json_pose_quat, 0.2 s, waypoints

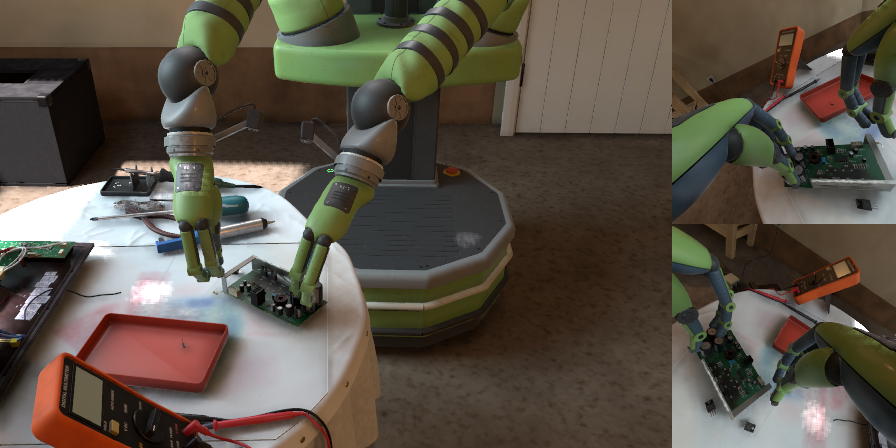R 816 -256 58, -13 6 -99, 99 -3 -13, 10, tips 15 28 146, 23 54 144, 6 53 143. L 845 -123 45, 3 -24 -97, -98 21 -8, 24, tips 15 -20 147, 24 -56 146, 6 -61 143. Camera 1600 -34 604, -85 -6 -52, -6 100 -2
{"right": {"position": [0.816, -0.256, 0.058], "rotation": [0.066, -0.718, -0.692, 0.025], "gripper": 0.010, "thumb": [0.015, 0.028, 0.146], "index": [0.023, 0.054, 0.144], "middle": [0.006, 0.053, 0.143]}, "left": {"position": [0.845, -0.123, 0.045], "rotation": [0.061, 0.622, -0.774, 0.104], "gripper": 0.024, "thumb": [0.015, -0.020, 0.147], "index": [0.024, -0.056, 0.146], "middle": [0.006, -0.061, 0.143]}}

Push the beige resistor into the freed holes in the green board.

{"right": {"position": [0.818, -0.262, 0.056], "rotation": [0.067, -0.714, -0.697, 0.022], "gripper": 0.011, "middle": [0.006, 0.054, 0.143]}, "left": {"position": [0.853, -0.112, 0.047], "rotation": [0.063, 0.623, -0.773, 0.102], "gripper": 0.008, "thumb": [0.021, -0.058, 0.144], "index": [0.017, -0.024, 0.129], "middle": [0.006, -0.048, 0.137]}}
